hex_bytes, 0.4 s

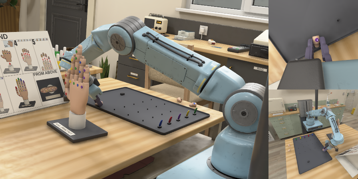R -104 446 1369, 50 82 28, 50 0 -87, 17. Base. Camera 466, 3 27 96, 100 -10 0

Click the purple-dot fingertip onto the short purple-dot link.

82A8017C4800800800FFF800800800
